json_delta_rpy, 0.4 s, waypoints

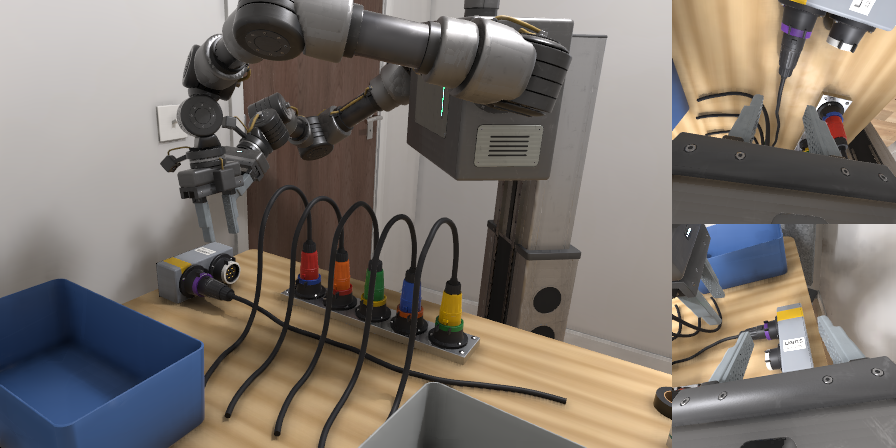R 565 -46 192, 54 64 -54, 76 -65 0, 79. L 543 106 165, -14 12 -98, -66 -75 0, 49. Base. Camera 449 1031 496, -12 -94 -33, -99 12 2

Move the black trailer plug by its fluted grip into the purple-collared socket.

{"done": true}
